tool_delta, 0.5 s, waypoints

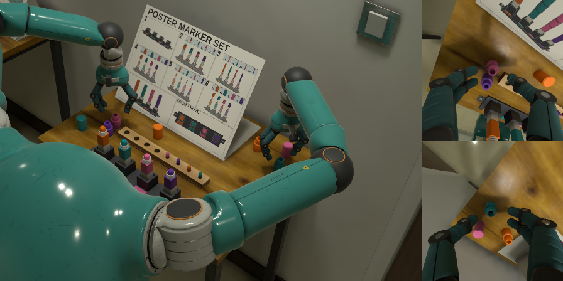R 257 997 1058, -1 100 1, -99 0 -13, 51, tips 0 -35 145, 12 34 146, -12 34 147. L -205 997 1210, 1 100 0, 99 -1 -14, 51, tips 0 35 145, 12 -33 147, -12 -34 147. Base. Camera 1069, 5 67 74, 100 -7 0

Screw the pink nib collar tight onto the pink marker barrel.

R500500499500500500501t500500500i500500500m500500500 L500500520500500500490t500495500i500505500m500505500 B500501500
